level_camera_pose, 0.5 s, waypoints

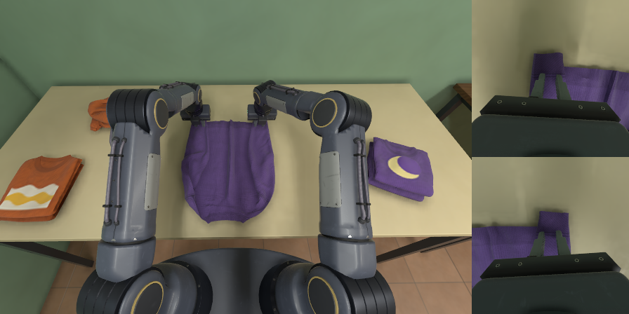R 101 656 647, 0 95 31, 100 0 1, 22. L -157 657 647, 0 95 31, 100 0 1, 22. Base. Head 0 54. Camera 680, 0 81 58, 100 0 0
R525664412500595531600500501022 L461664412500595531600500501022 B500500500 E500500

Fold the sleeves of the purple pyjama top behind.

R529665412500595531600500500022 L457665412
